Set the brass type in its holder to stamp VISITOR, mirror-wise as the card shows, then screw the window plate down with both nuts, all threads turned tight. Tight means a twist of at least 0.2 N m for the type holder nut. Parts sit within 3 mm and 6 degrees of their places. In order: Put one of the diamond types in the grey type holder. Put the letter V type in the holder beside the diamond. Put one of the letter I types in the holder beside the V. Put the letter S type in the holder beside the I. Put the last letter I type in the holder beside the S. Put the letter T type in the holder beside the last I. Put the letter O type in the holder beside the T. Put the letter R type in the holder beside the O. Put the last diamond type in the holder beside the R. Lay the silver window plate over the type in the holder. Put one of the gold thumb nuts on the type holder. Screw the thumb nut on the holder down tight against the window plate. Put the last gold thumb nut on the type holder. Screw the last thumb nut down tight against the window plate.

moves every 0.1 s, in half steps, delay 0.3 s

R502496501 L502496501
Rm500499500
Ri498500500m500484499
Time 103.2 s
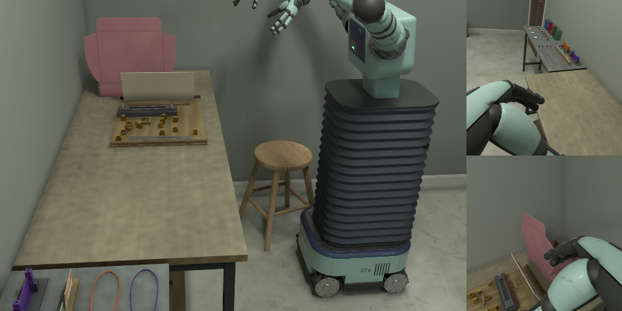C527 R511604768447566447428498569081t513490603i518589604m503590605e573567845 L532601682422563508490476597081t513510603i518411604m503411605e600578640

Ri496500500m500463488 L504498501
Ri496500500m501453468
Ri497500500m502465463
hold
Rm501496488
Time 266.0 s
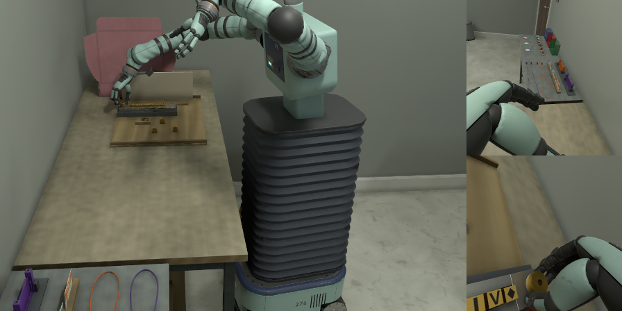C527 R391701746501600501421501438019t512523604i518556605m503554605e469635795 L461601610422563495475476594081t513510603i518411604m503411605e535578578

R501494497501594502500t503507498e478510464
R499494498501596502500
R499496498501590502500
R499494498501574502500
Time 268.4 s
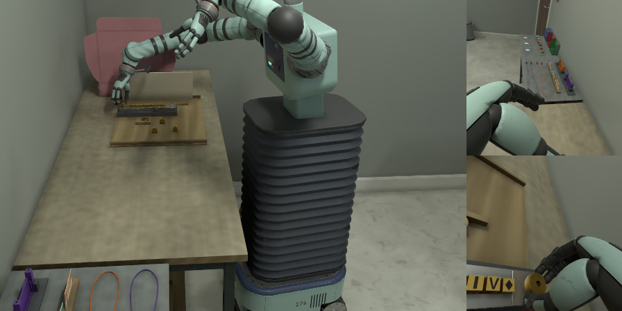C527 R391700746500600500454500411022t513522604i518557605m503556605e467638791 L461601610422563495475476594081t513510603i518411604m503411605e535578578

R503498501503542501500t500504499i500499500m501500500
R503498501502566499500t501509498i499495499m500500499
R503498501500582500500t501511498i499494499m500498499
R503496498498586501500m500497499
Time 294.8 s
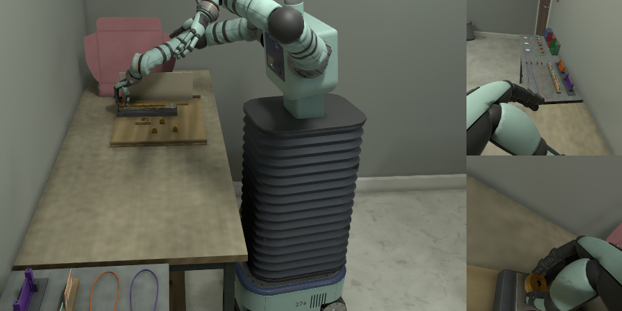C527 R391701746500600500411500545016t512523604i520553605m504551604e466642786 L461601610422563495475476594081t513510603i518411604m503411605e535578578

R501496497500524500500e488498477
R499496498500524500500
R499496498499516498500
Rt504528489i502483494m500497499
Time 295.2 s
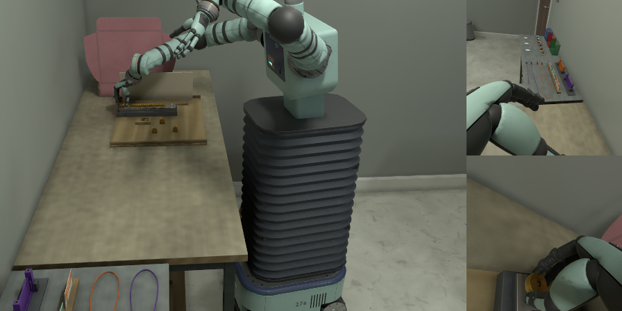C527 R391701746500600500415500552016t513523604i519553605m504551604e465643785 L462601610422563495475476594081t513510603i518411604m503411605e535578578

R501496497
Rt502528488
Rt501521492i501486495
R499496498t500507498i500495498m500499499
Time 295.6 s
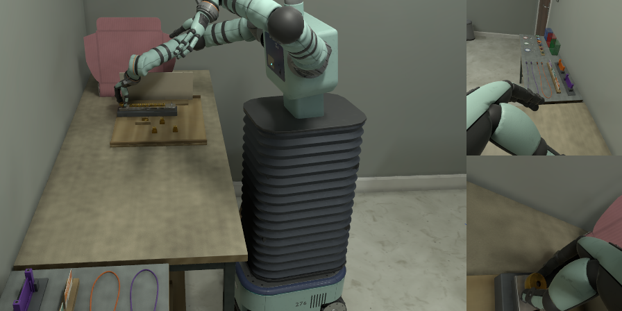C527 R391701746500600500421500562016t517523605i515553605m503549604e464642782 L461601610422563495475476594081t513510603i518411604m503411605e535578578

Rt500499500i499500500m500501500
R501494497t501499500i499501500
R501494497500494500500t501499500i499502500m500502500
R501494497500472500500t501499500i500502500m500502500
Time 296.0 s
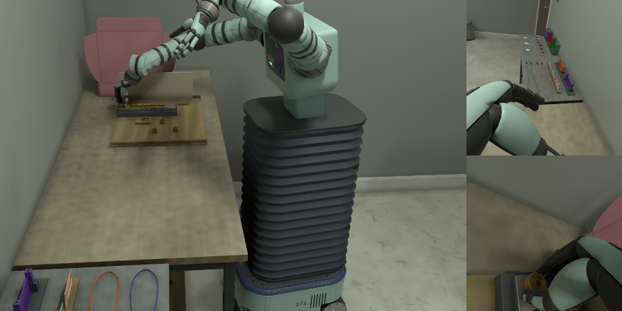C527 R391701746500600500421500562017t517523605i516554605m503549604e464642782 L461601610422563495475476594081t513510603i518411604m503411605e535578578

R503496498499446498500t500497500i500505500m500507500
R504498500499418498500t498497500i501503500m501507500
R504498500498400501500t497499500i502502500
R504498502498408501500t497501500
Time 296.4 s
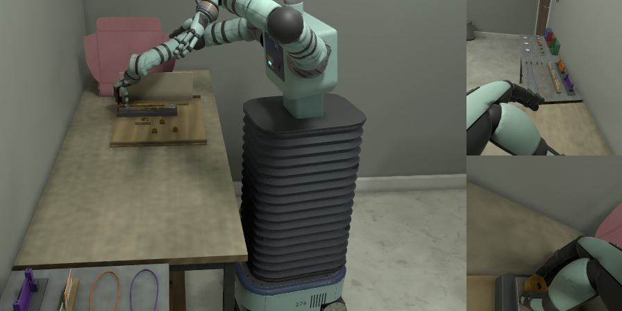C527 R390700746500600501416499554022t517520605i515556605m503553605e465642784 L461601610422563495475476594081t513510603i518411604m503411605e535578578

R502498503498430501500t497505500i502496500m500498501
R501498502498462501500t498506500i501494500m500496501
Rt499506500i501494500
R502496499500498500500t499501500i500499500m500495500
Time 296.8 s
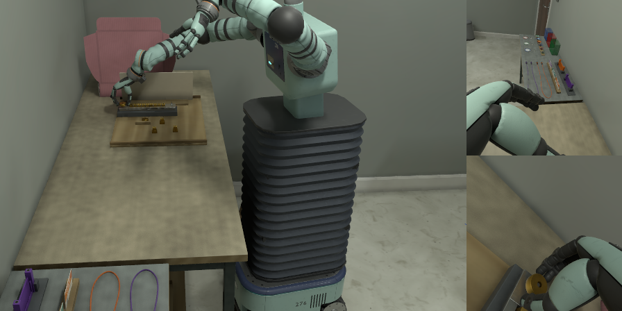C527 R391700746500600501400500491028t515519605i517559606m504559605e470638794 L461601610422563495475476594081t513510603i518411604m503411605e535578578

Rm500494499
hold
Rt500506499i500495499m500499500
Rt501513497i500491498m500498499
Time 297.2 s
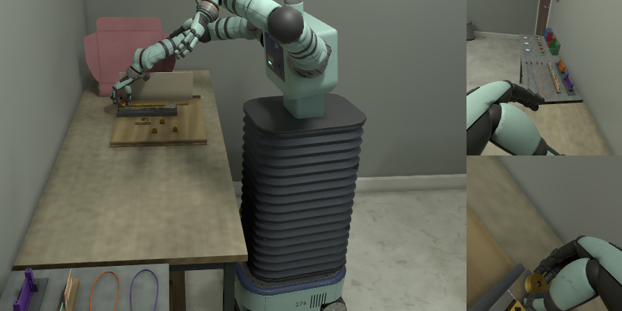C527 R391701746499600500403500474022t513521605i518556606m504555606e471638796 L461601610422563495475476594081t513510603i518411604m503411605e535578578

Rt501514497
Rt501515496i499491497m500496498
R503498501500502500500t500515496
R503498501500514500500
R503498501500530500500
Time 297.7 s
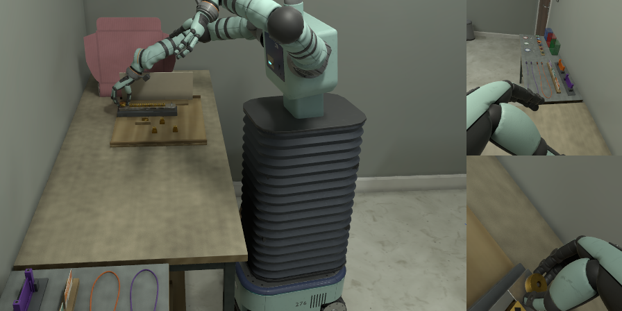C527 R391701746500600500403500474019t513522605i518554606m503553605e471638796 L461601610422563495475476594081t513510603i518411604m503411605e535578578

R503498501500546500500t501515496i499490497e489504483
R501496502500558500500
R501496502500562500500m501495498
R501498502500560500500t502516495
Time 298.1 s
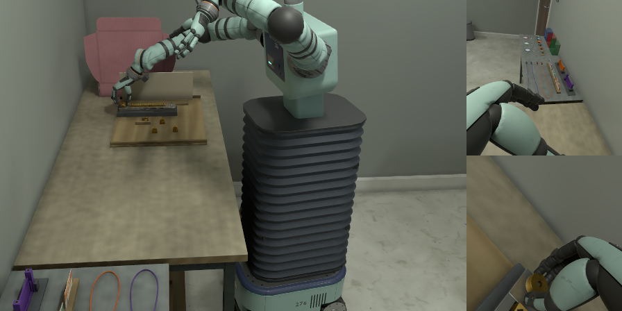C527 R391701746500600500402500482018t512523605i518554605m503553605e470638795 L461601610422563495475476594081t513510603i518411604m503411605e535578578

R501496502500550500500t503516495i499489497
R502496499500538500500t504517495
R502496499501522502500t505519494i500488496
Rt506519494
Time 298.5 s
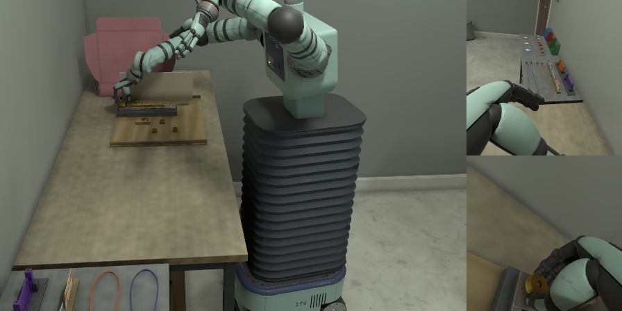C527 R391701746500600500403500525018t511523605i518554605m504552605e467640789 L461601609422563495475476594081t513510603i518411604m503411605e535578578

Rt507519494i499488496
hold
R502496499499502498500
R502496499499510498500
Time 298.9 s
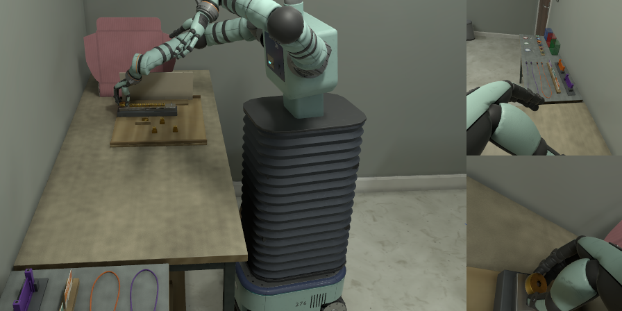C527 R391701746499600500412499547017t510523604i519553605m504552604e466642786 L461601610422563495475476594081t513510603i518411604m503411605e535578578

R502496499500518500500t508519494
R502496499501522502500
R501496497500520500500
R499496498500512500500
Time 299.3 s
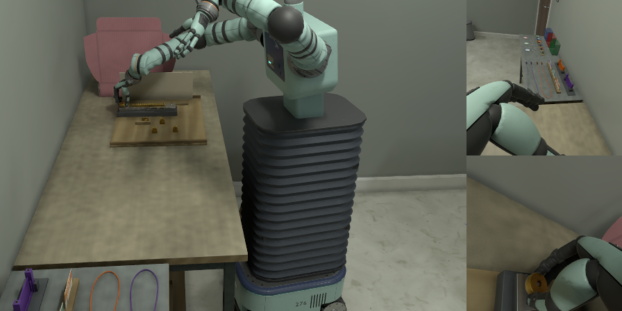C527 R391701746500600500414500551016t510523604i518554605m504552604e465642785 L461601610422563495475476594081t513510603i518411604m503411605e535578578

Rt509519494m499496499
R502496499500502500500
hold
hold
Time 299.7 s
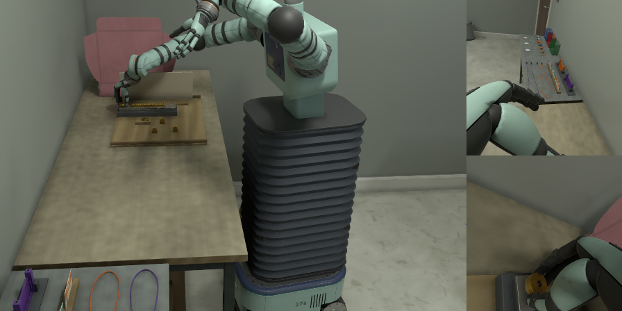C527 R391701746500600500421500561017t510523604i518553605m504552604e464643782 L461601610422563495475476594081t513510603i518411604m503411605e535578578

Rt507515496i499490497m500498499
Rt502505499i500497499m500499500
Rt500499500i500501500m500501500
Rt500499500i500501500m500502500
Rt501499500i500502500m500502500
Rt501498500i500502500m500503500
Rt501496500i500504500m500506500
Rt501497500
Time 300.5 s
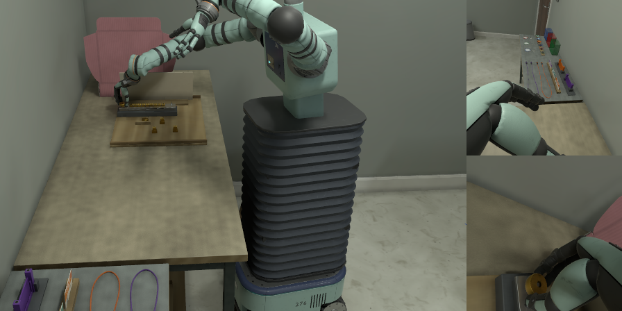C527 R391701746500600500421500562020t510521605i518555606m503553605e464643782 L461601610422563495475476594081t513510603i518411604m503411605e535578578

Rt501499500
Rt501501500
Rt501501500m501501501
hold
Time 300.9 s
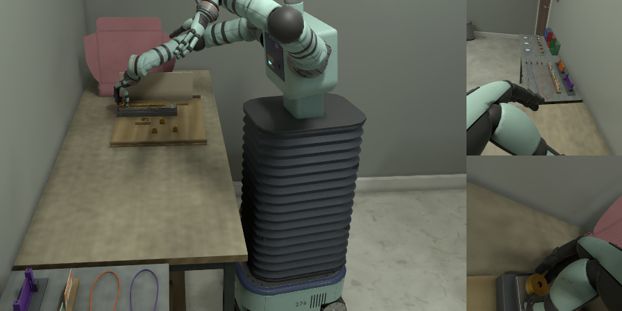C527 R391701746500600500421500562028t511518605i518559606m503558605e464643782 L461601610422563495475476594081t513510603i518411604m503411605e535578578

hold
R502494499500480500500
R502494499500456500500
R503494501498434501500e516482544
R503496501498418501500
R503496501500412500500
R502494499500412500500
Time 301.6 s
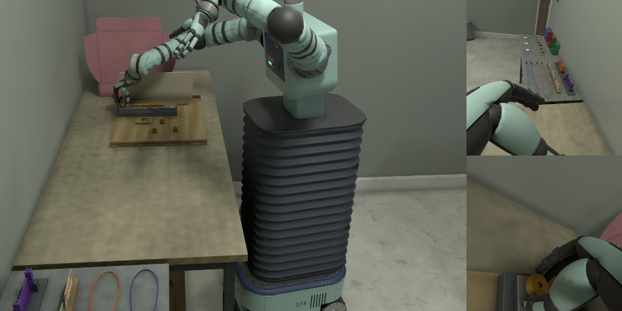C527 R391700746500600500412500548028t512519605i518559606m504559606e466642785 L461601609422563496475476594081t513510603i518411604m503411605e535578578

R503496501497412499500
R503498501497414499500
R501496502498428501500
R500498500498446501500t500503500i500496500m500496500
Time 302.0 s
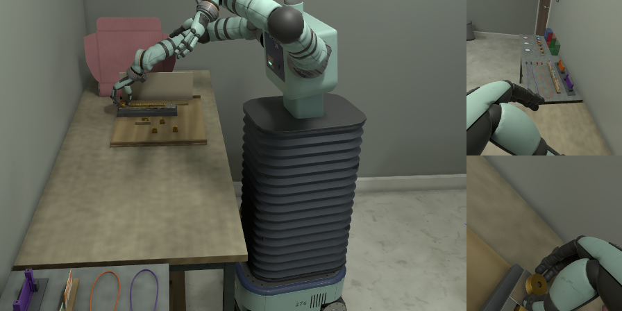C527 R391700746500600501401501485028t512519605i518559606m504559606e470638795 L461601610422563495475476594081t513510603i518411604m503411605e535578578

R502498499498470501500t500506500i500494500m500494500
Ri500493500m500494500
Rt500500499i500493500m500494500
Rt500499499i500499499m500494499
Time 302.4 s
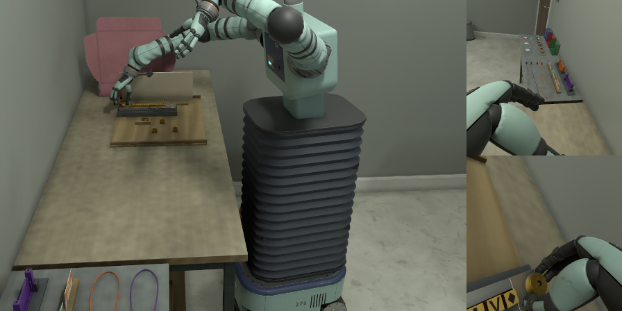C527 R391701746500600500423500436026t512520605i518559606m504559606e470638795 L461601610422563495475476594081t513510603i518411604m503411605e535578578

Rt501508498i500494498m500497498
Rt502519495i499488496m500496497
Rt503527491i499483494m500493496
R503496501t503522493i499486495m500494497
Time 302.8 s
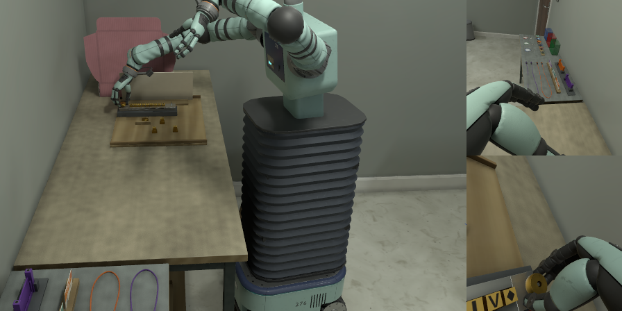C527 R391701746500600499426500433020t512520604i518555606m503552606e470639795 L461601610422563495475476594081t513510603i518411604m503411605e535578578

Ri499485495
R503496501501502502500
R503496501501516502500
R502496499500532500500t504522493
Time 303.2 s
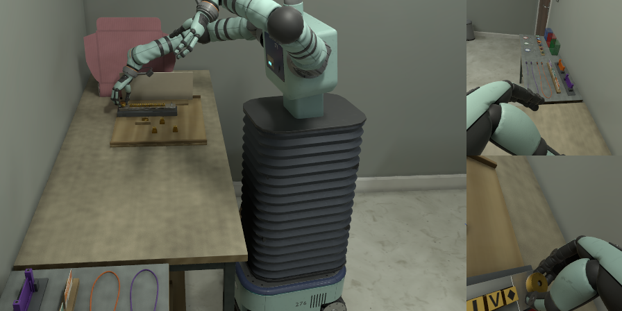C527 R391701746500600499426500433017t512524604i518554606m503552605e470639795 L461601610422563495475476594081t513510603i518411604m503411605e535578578

R502496499500546500500i499484494m501493497
R503496501500556500500t505524491i498483493
R503496501500552500500t506524491
R502496499500540500500t508527490i498482493m500491497
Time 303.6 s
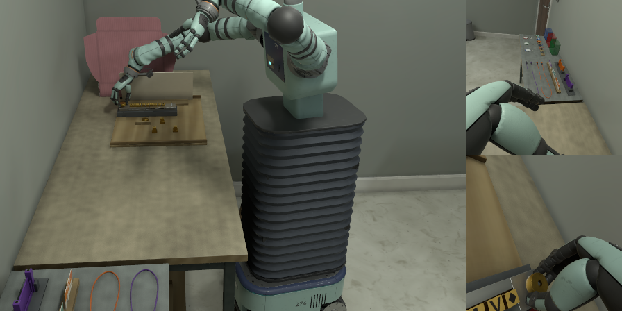C527 R391701746500600500418500443017t511523604i518554606m503552605e470637796 L461601610422563495475476594081t513510603i518411604m503411605e535578578

R501496502500522500500t509528489i499481492
R501496502500508500500m500491496
hold
hold
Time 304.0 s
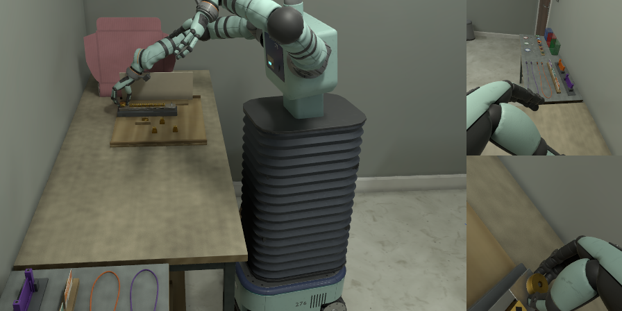C527 R391701746500600500403500475017t509523604i517553605m504553605e470636796 L461601609422563495475476594081t513510603i518411604m503411605e535578578

R501496502500514500500
R501496502500528500500
R501496502500534500500
R501496502500532500500
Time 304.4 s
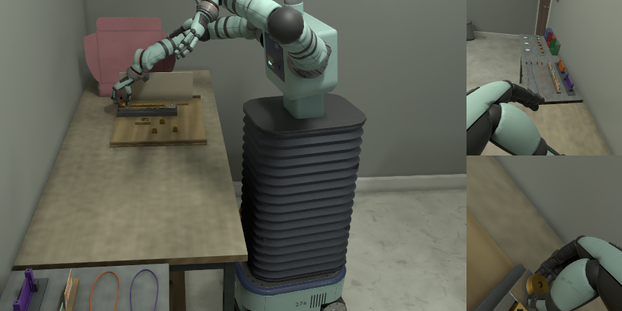C527 R391701746500600500402500479017t509523604i516553605m503552605e470636795 L461601610422563495475476594081t513510603i518411604m503411605e535578578

R501496502500520500500t511529489i501482493m501492497
hold
hold
hold
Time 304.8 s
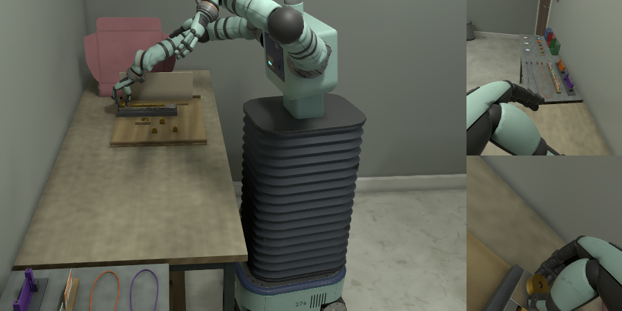C527 R391701746500600500400500498017t508523604i516553605m503552605e469638793 L461601609422563495475476594081t513510603i518411604m503411605e535578578

Rt511533485i496479491m500490496
Rt512538480i496475488m500488495
R501496497498508501500t512539479
R501496497498516501500i494474487m501491496
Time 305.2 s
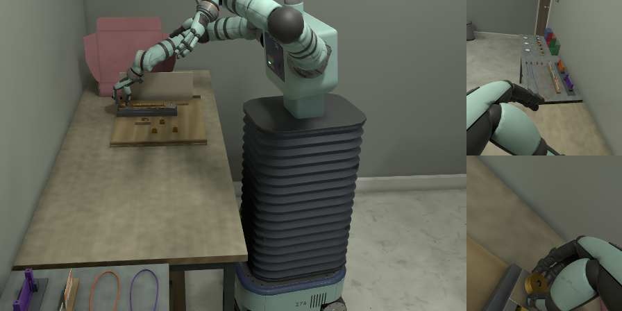C527 R391701746500600500400500503016t510523604i521552605m504552605e469638793 L461601610422563495475476594081t513510603i518411604m503411605e535578578

R501496497500526500500t513539479
R501496497500532500500e487502480
R501496497500528500500
R502496499500522500500t517538478m500489494
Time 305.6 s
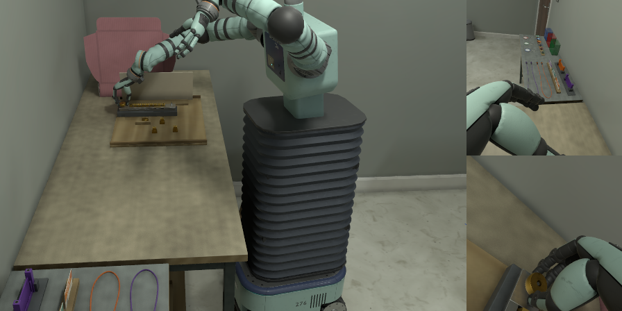C527 R391701746500600499400500509014t509524604i520553606m503550605e469638793 L461601610422563495475476594081t513510603i518411604m503411605e535578578

R502496499501514502500
Rt519538478i496474486
Rm502490495
hold
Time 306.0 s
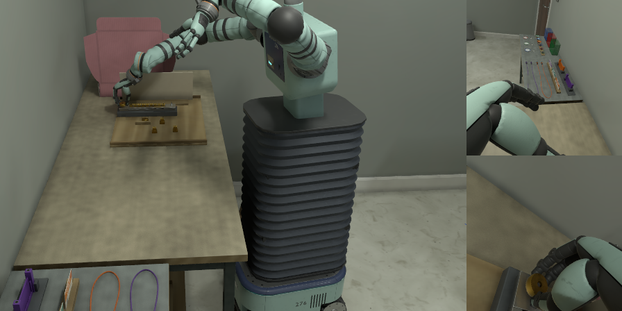C527 R391701746500600499404500528013t506525604i521551605m503551605e467639790 L461601610422563495475476594081t513510603i518411604m503411605e535578578

Rt515531486i497479491m501493497
Rt506511498i498493498m500497499
Rt500499500i501500500m499500500
Ri503500500m499502500
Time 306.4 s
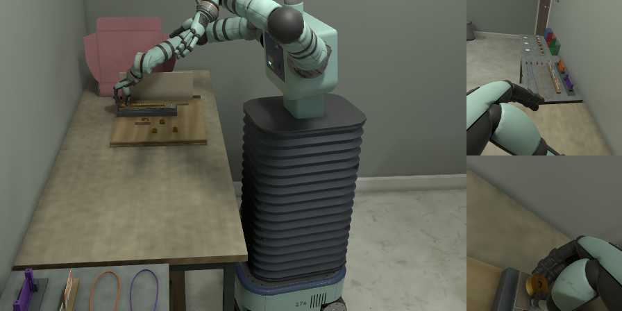C527 R391701746499600500405499530014t506525604i520552605m503550605e467639789 L461601610422563495475476594081t513510603i518411604m503411605e535578578

Rt499499499i502501499m499503500
Rt500499499i501501499m499503500
Rt502496499i501505499m500506500
Rt506495500i499506500m501506500
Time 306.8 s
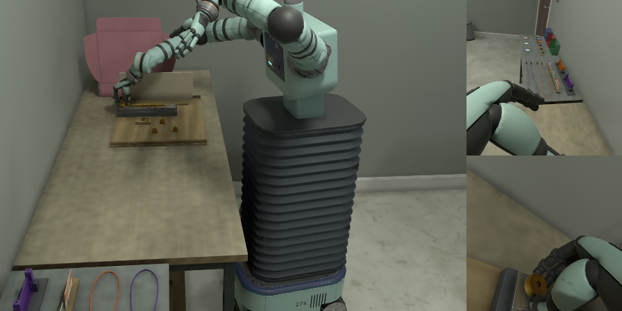C527 R391701746499600500405499531018t505522604i519555606m502551604e467639789 L461601610422563495475476594081t513510603i518411604m503411605e535578578

Rt508496501i498504500
Rt505500501i498501500m501503501
Rm501502501
hold
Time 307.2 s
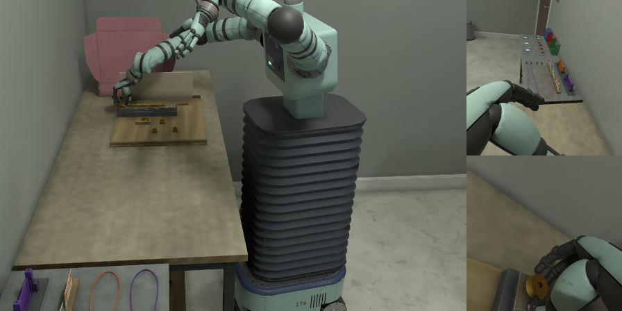C527 R391701746499600500405499531028t509518603i519560605m502557604e467639789 L461601610422563495475476594081t513510603i518411604m503411605e535578578

hold
hold
Rt501501500
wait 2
R503494498500478500500
R503492498500452500500
R503494498500430500500
R504496500499416498500
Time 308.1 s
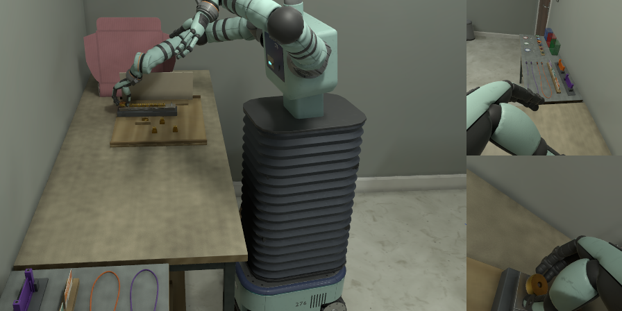C527 R391701746499600500405499531028t513519604i518560605m503559605e467639789 L461601610422563495475476594081t513510603i518411604m503411605e535578578

R504498502500424500500
R501500502498444501500t500502500i500498500m500497500
R500498500498470501500t500504500i500496500m500495500
R502496499500490500500m500495500
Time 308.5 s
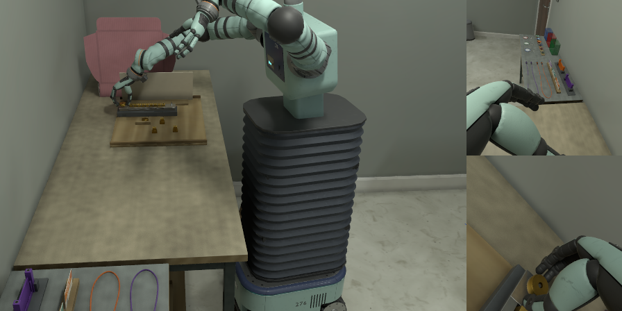C527 R391700745501600500402501482027t513520604i518560605m503559605e470636795 L461601610422563495475476594081t513510603i518411604m503411605e535578578

R503496501500498500500t500499500i500496500m500495500
Ri500496500m500495500
Rt500501500i500501500m500499499
Rt501514497i499493498m500496498
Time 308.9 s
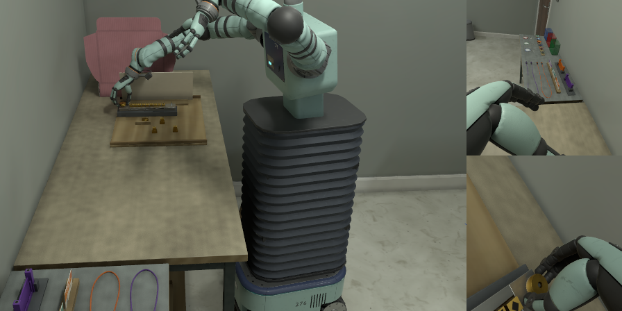C527 R391701745500600500410500456022t513521604i518557605m503555605e470635796 L461601610422563495475476594081t513510603i518411604m503411605e535578578

Rt502526491i499485494m501492496
Rt503533485i499479491m501489494
Rt502525490i499484494m500491496
R503496498500502500500t501521492i499486495m500493497
R502496496500512500500i500486495
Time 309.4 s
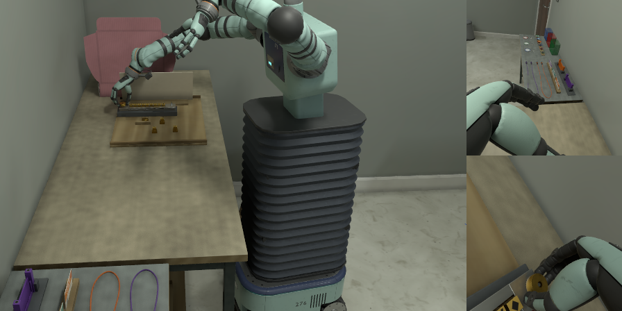C527 R391701746500600500410500456017t513524604i518555605m504553605e470635796 L461601610422563495475476594081t513510603i518411604m503411605e535578578

R502496499500526500500t502521492
R502496499500542500500t503523491i500485495
R502496499500550500500t503522492i499486495
R502494499501544502500t505523491i499486495m500492497
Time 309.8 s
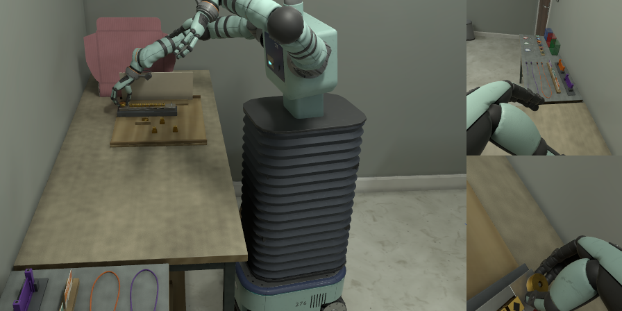C527 R391701746500600500408500460017t512524604i517554605m503552605e470635796 L461601610422563495475476594081t513510603i518411604m503411605e535578578

R500494500501534502500t507526489i499484494m500490496
R500496500500520500500t509529488i498482493m501489496
Rt511531486i498482492m501489495
hold
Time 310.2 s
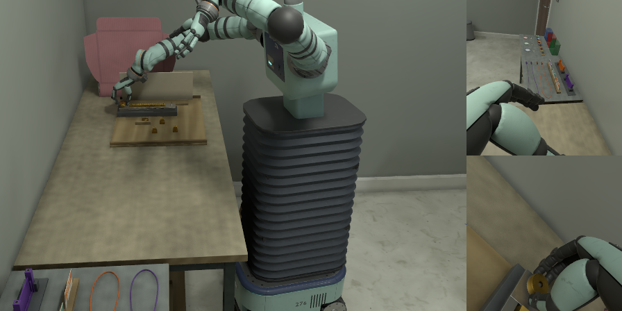C527 R391701745500600500400500494016t508524603i519553604m503553605e469637795 L461601610422563495475476594081t513510603i518411604m503411605e535578578

hold
R502496499500512500500
R502496499500526500500t512531486e491500485
R502496499500530500500
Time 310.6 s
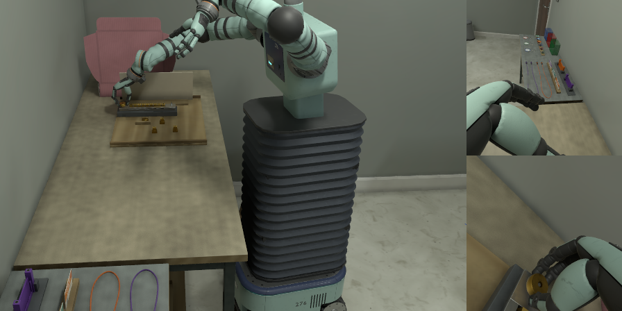C527 R391701746500600500400500500015t508524603i521552604m503552605e469637794 L461601610422563495475476594081t513510603i518411604m503411605e535578578

R502494499500528500500t514531485
R501494497500518500500
Rt515531485i495482492m501491496
hold
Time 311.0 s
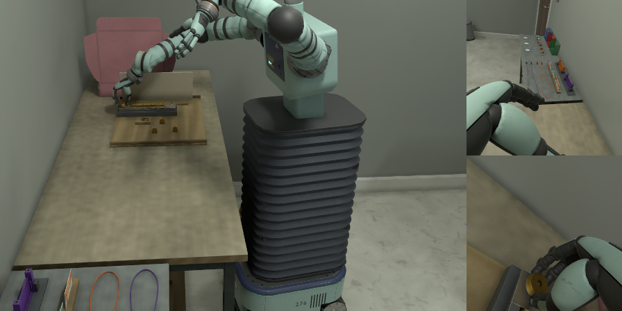C527 R391701746500600500401500517014t507525603i522551604m503551604e468637792 L461601610422563495475476594081t513510603i518411604m503411605e535578578

Rt517531485
R502496499500500500500i494481491
hold
Rt517531484i494480490
hold
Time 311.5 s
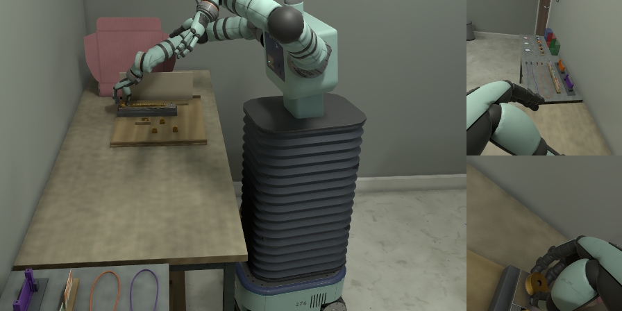C527 R391701746500600500402500522013t507525603i523551604m503551604e467638791 L461601610422563495475476594081t513510603i518411604m503411605e535578578

R502496499500500500500t518531484i495479490m500493497
Ri501481492m500496498
Ri503482493m500499500
Ri502481492m500501501
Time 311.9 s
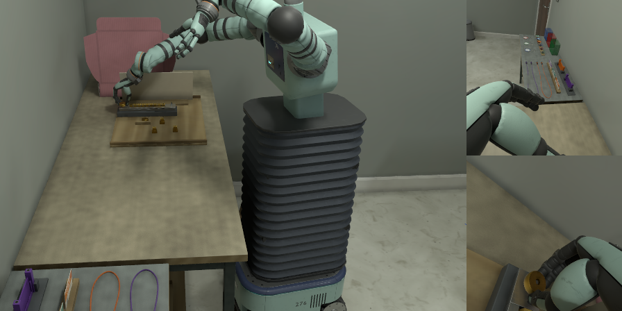C527 R391701747500600500402500522012t511525603i514553604m504547603e467638791 L461601610422563495475476594081t513510603i518411604m503411605e535578578

Rt511529485
Rt506515495i501491497
Rt500499500i499500500m500499499
Ri500501500m500500499
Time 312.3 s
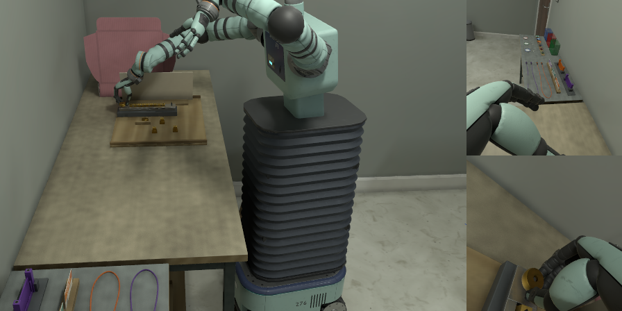C527 R391701748500600501402500521011t514526603i515554604m504546602e468637791 L461601610422563495475476594081t513510603i518411604m503411605e534578578

Rt501499500i499501500m500502500
Rt503499500i500502500m500503500
Rt503499500i499503500m500503500
Rt503497500i501505500m500509501
